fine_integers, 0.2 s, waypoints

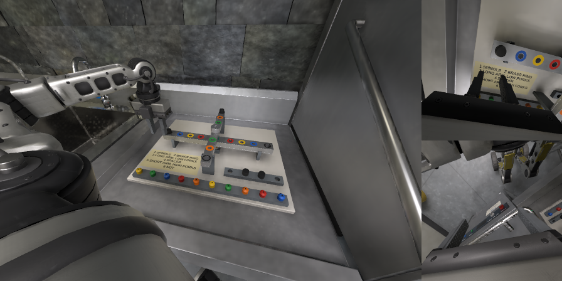R 211 -280 297, 0 0 -100, 0 100 0, 110. L 317 489 116, 1 0 -100, 47 -88 0, 35. Base. Head 40 38. Camera 106 56 415, 60 51 -62, 64 -77 0
21051,-28023,29739,-37,31415,-6,11000,31692,48908,11621,-30467,-7606,-145,3483,0,0,0,6995,6645

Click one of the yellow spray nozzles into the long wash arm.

21049,-28022,29739,-39,31410,-5,11000,26866,47356,10522,-30496,-7624,-66,3483,1,1,4,6972,6636
